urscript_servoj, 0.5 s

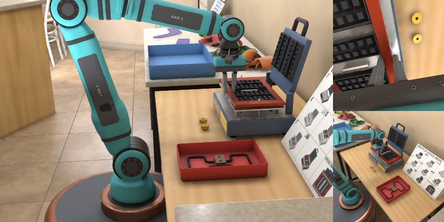R joints -27 -21 126 0 75 -87, 392 170 128, 0 0 -100, -91 -42 0, 19. Camera 764 -1367 639, -35 87 -35, 93 36 -3
servoj([-0.4749, -0.3656, 2.1998, -0.0029, 1.3068, -1.5249])
rq_move(212)

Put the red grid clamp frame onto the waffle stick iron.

servoj([-0.4764, -0.3720, 2.2067, -0.0034, 1.2974, -1.5232])
rq_move(255)
